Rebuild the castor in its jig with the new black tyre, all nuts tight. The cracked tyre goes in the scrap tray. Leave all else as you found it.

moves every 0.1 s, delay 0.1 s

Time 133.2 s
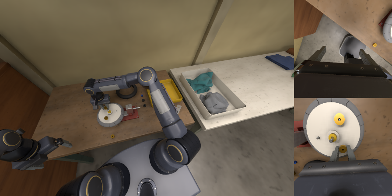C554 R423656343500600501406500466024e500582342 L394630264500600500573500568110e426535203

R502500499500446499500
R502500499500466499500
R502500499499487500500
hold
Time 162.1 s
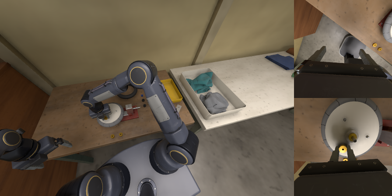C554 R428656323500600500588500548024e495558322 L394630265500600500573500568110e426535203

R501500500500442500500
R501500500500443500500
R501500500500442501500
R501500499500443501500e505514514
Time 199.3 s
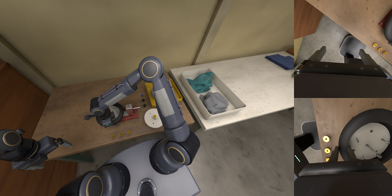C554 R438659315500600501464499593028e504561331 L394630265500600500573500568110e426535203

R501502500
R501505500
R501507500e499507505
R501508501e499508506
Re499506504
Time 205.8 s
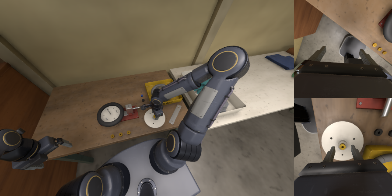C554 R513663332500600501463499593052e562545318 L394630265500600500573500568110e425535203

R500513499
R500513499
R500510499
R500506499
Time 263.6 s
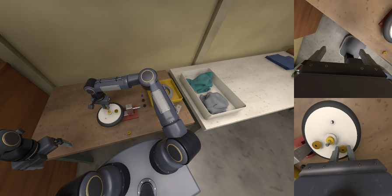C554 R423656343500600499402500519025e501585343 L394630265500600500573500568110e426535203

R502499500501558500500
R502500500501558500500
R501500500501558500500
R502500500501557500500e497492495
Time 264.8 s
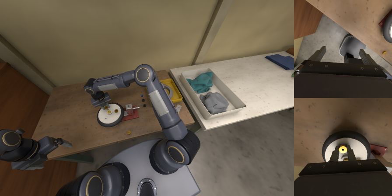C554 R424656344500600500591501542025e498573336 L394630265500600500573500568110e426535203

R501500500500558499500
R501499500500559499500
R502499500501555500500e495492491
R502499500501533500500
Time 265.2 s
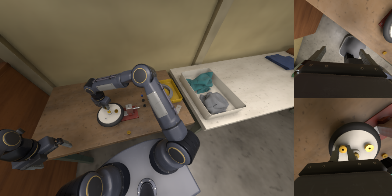C554 R423656344500600499587500452025e495568331 L394630265500600500573500568110e426535203

hold
R501499500500502500500
hold
hold
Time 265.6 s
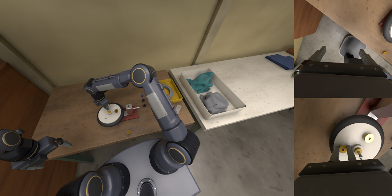C554 R424656344500600500576500435025e495568331 L394630265500600500573500568110e426535203

R501499500500499500510
R501499500500497500508
R501499500501492500500
R501499499501484500500
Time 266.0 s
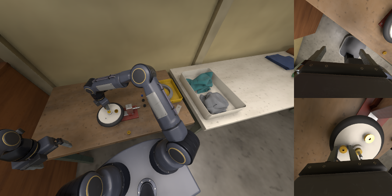C554 R423656344500600500578500437035e495568331 L394630265500600500573500568110e426535203

R501499498500467500500
R502500499500452500500
R502500500500444500500
R501499499500443500500e504512511
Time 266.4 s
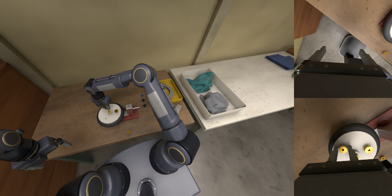C554 R424656344500600500599500486033e496569332 L394630264500600500573500568110e426535203

R501499499500442500500
R501499500500444500500
R501500499500442500500
R501500499500442500500e503513509
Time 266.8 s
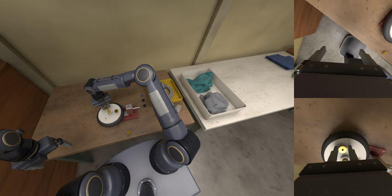C554 R423656343500600500570500572033e498574337 L394630264500600500573500568110e426535203

R501499500500442500500
R501499500500442500500
R501499499500442500500
R502499499500444500500e503511507
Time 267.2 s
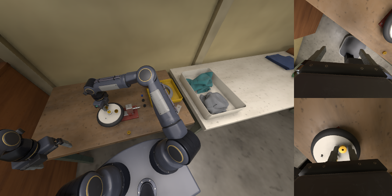C554 R424656344500600500493500600033e500579340 L394630264500600500573500568110e426535203

R501499499500443500500
R501500500500442500500
R501499500500443501500e502510505
R501499500500443500500
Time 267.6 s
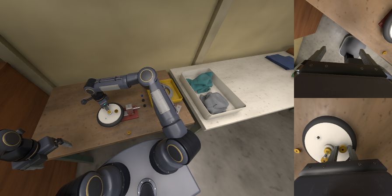C554 R424656344500600500421500561033e501583342 L394630264500600500573500568110e426535203

R501500499500443500500
R501499499500443500500e502509504
R502499500500442501500
R501500500500442501500
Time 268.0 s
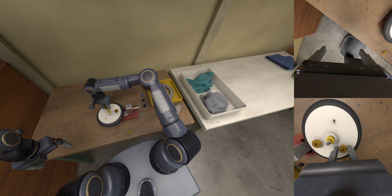C554 R424656344500600500400500492033e501586344 L394630264500600500573500568110e426535203

R501500499500444500500e501509503
R501499499500443500500
R501499500500442500500
R501499500500447500500e500507502
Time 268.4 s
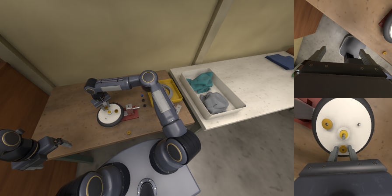C554 R424656344500600500439500421033e501589345 L394630264500600500573500568110e426535203

R501499499500466501500
R501499499500487501500
hold
hold
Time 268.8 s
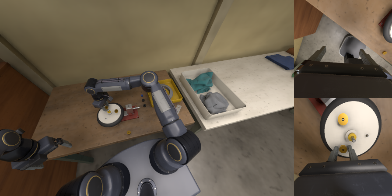C554 R424656343500600500475500403033e502591346 L394630264500600500573500568110e426535203

hold
R501499500500501500467
R501499500500503500500
R501500500500508500500
R501500499500516500500
R501499499500533500500e500497499
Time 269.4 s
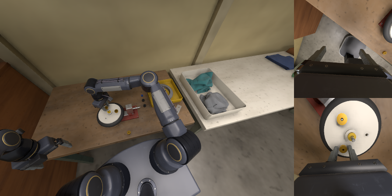C554 R424656344500600500467500406028e502590345 L394630264500600500573500568110e426535203

R501499500501548500500
R501499500500556500500e500494498
R501499500500558500500
R501499500500558500500e499493497
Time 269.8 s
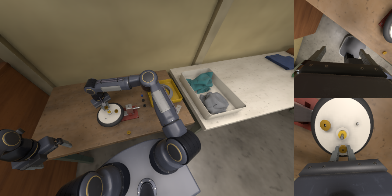C554 R424656344500600500420500440024e501589345 L394630265500600500573500568110e426535203

R501499500501559500500
R501499500501558500500e499493497
R501499500501556500500
R501499500500557500500
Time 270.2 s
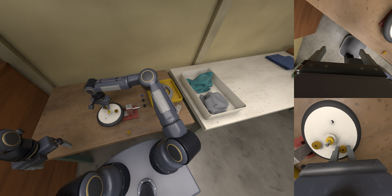C554 R424656344500600500402500519024e501585343 L394630265500600500573500568110e426535203

R501499500500558500500e499492496
R501499500501557500500
R501499500501557500500
R501499500501557500500e498491495
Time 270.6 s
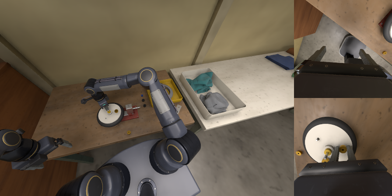C554 R423656343500600500449501586024e500582342 L394630264500600500573500568110e426535203

R501499500501558500500
R501499500500557500500
R501499500501557500500e498491494
R501499500501557500500
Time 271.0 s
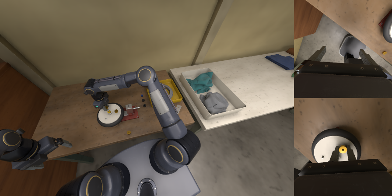C554 R423656343500600499539500592024e499577339 L394630265500600500573500568110e426535203

R502499500501557500500
R501499500501557500500
R501499500500558500500e496491492
R501499500500558500500
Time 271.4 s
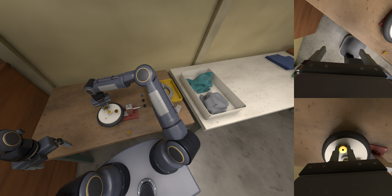C554 R423657343500600500594500533024e497572335 L394630265500600500573500568110e426535203

R502499500501558500500
R502499500501557500500e495491491
R502499500500553500500
R501499500500534500500
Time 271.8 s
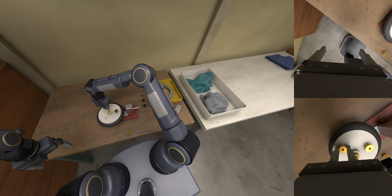C554 R424656344500600500592500461024e496569332 L394630265500600500573500568110e426535203

hold
hold
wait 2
R501499500500499500510
R501499500500497500509
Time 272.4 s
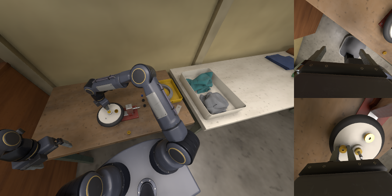C554 R423656344500600500576500435024e495568331 L394630265500600500573500568110e426535203

R502498500500492500500
R502498500500484500500
R502498500501467500500
R501499499500452500500e504510509
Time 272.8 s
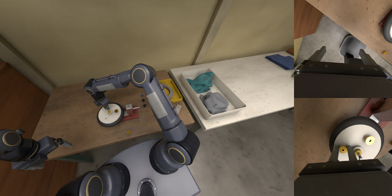C554 R424656344500600500586500449033e496568332 L394630265500600500573500568110e426535203

R501500499500444499500
R501500499500443500500
R501499499500441500500e504511510
R501499499500443500500
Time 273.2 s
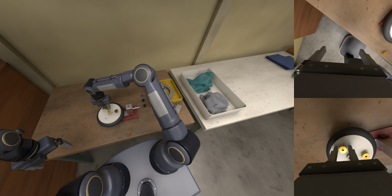C554 R424656344500600500596500527033e498573336 L394630264500600500573500568110e426535203

R501500500500442500500
R501499500500442500500e504511508
R502499500500444500500
R501500499500443500500
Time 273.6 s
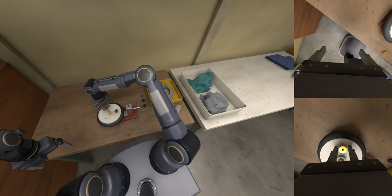C554 R424656344500600500544500590033e499577339 L394630264500600500573500568110e426535203

R501500499500442500500e503511506
R501499499500443500500
R501499500500444500500
R501499500500443501500e502510506
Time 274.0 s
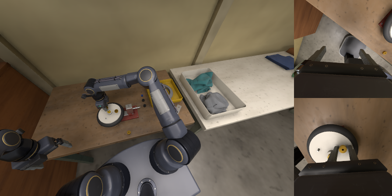C554 R424656343500600500463500593033e500581341 L394630264500600500573500568110e426535203

R501499499500442501500
R502499499500443500500
R501499499501443500500e501510504
R501499500500442500500
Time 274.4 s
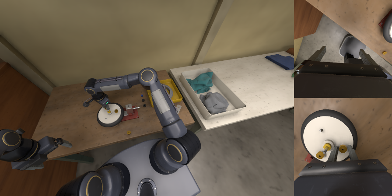C554 R424656343500600500410500544033e501584343 L394630264500600500573500568110e426535203

R501500500500443500500
R501499500500442500500e501510504
R501499499500443500500
R501499500500443500500
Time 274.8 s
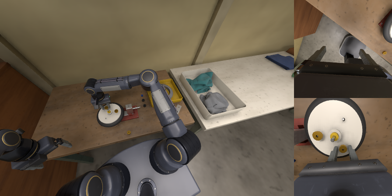C554 R424656344500600500407500462033e501588344 L394630265500600500573500568110e426535203

R501500499500442500500
R501499499500447501500e501508503
R501499499500465501500
R501499500500487500500
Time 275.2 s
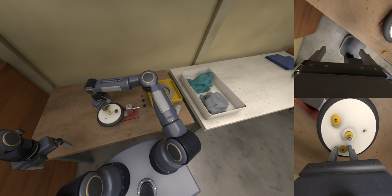C554 R423656343500600500471500404033e502591346 L394630264500600500573500568110e426535203

hold
hold
hold
R502499500500501500467
R502499500500503500500
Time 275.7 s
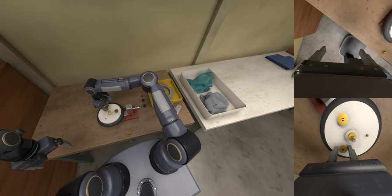C554 R423656344500600500475500403033e501591346 L394630264500600500573500568110e426535203

R501499499500508500500
R501500499500516501500
R501500500500533501500
R501500500500549500500e501497499
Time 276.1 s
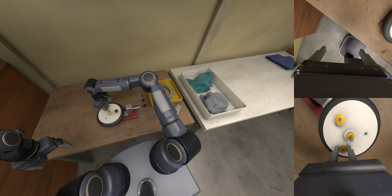C554 R424656343500600500458500409025e502590345 L394630264500600500573500568110e426535203

R501500500500556500500
R501500500501556500500
R501500500501557500500e499493497
R501500500500558500500
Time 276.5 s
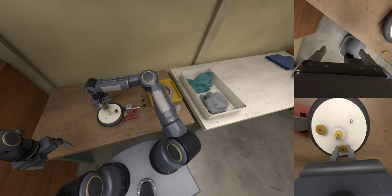C554 R423656344500600500406500467025e501587344 L394630265500600500573500568110e426535203

R501501500500558500500
R501501500501558500500e499493497
R501501500501557500500
R501501500500556500500
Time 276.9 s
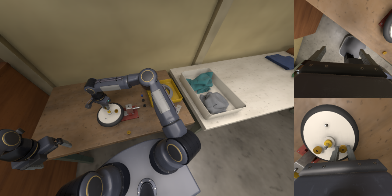C554 R423656344500600500408500540025e501585343 L394630265500600500573500568110e426535203

R501501500500557500500
R501501500501558500500e498493496
R502501500501558500500
R502501500501558500500
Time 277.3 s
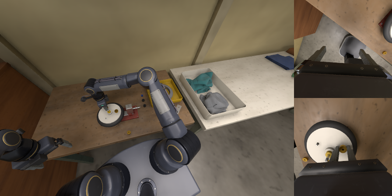C554 R423656344500600499466501594025e500581341 L394630265500600500573500568110e426535203

R501502500501557500500
R501502500501557500500e497492494
R502501500501558500500
R502501500500558500500
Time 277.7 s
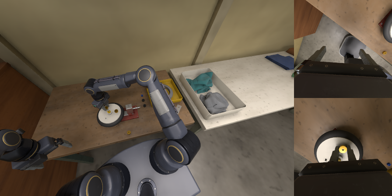C554 R423656344500600500548500588025e499577339 L394630265500600500573500568110e426535203

R502501500500557500500e496491493
R502501499500557500500
R502501499500558500500
R501501499500559500500e495491491
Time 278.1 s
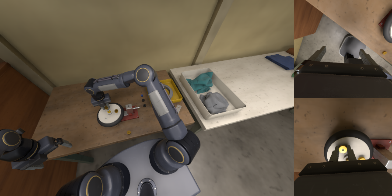C554 R423656344500600500597500524025e498573336 L394630265500600500573500568110e426535203

R501501500500559500500
R501500500500556500500
R501500499500536500500
R501500499500514500500
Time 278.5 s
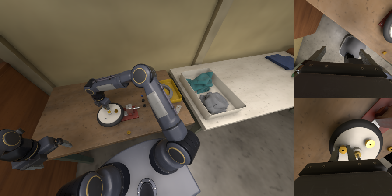C554 R424657344500600500580500440025e495568331 L394630265500600500573500568110e426535203

hold
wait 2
R501500500500501500510
R501500500500501500509
hold
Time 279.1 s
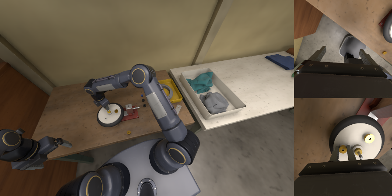C554 R424657344500600500577500436025e495568331 L394630265500600500573500568110e426535203

hold
R501493499e503499501
R501482499e505495500
R503472498500497500500e508489497
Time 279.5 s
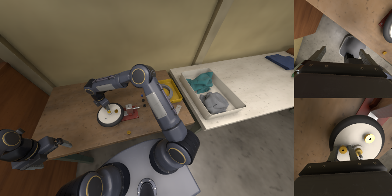C554 R424656344500600500576500435034e495568331 L394630264500600500573500568110e426535203

R506464494500492500500e512484495
R514467487500481500500
R524474479500467500500
R532488473500457500500
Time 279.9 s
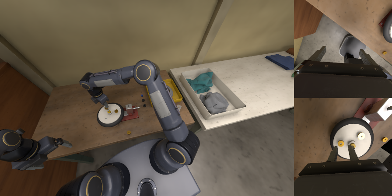C554 R426643341500600500584500446034e500562329 L394630264500600500573500568110e426535203

R536498469500450500500e533488505
R537507466500446500500e531493507
R538514466500446500500e527497508
R538518466500446499500e524500508
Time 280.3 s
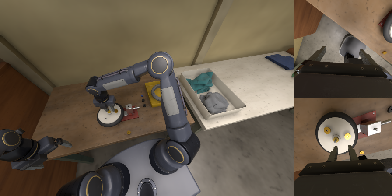C554 R440641329500600500599500513034e513556331 L394630265500600500573500568110e426535203

R538521466500445499500e521503509
R537523466499446500500e517505509
R537526467499447500500e513508510
R534530470500452499500e505512511
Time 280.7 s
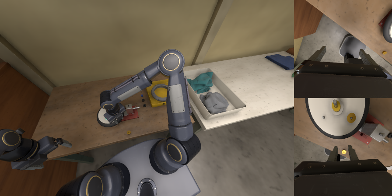C554 R457652313499600500552500585034e524557335 L394630265500600500573500568110e426535203

R527535475500461499500
R517532483499475500500
R508522492499490500500
R503512498500498500500
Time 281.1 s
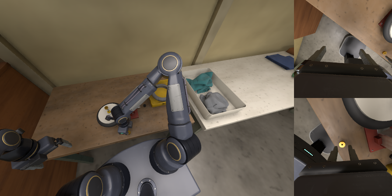C554 R467665304500600500505500600034e521563339 L394630265500600500573500568110e426535203

R501505500
hold
R501499499500500500500
hold
hold
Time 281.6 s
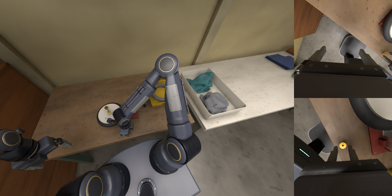C554 R467667304500600500505500600034e520563339 L394630265500600500573500568110e426535203

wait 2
R500505500
R499511500
R499514499
R500513499
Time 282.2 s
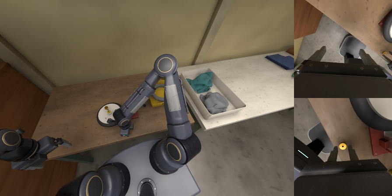C554 R467669304500600500505500600034e519565340 L394630265500600500573500568110e426535203

R501510500
R501506500
hold
hold
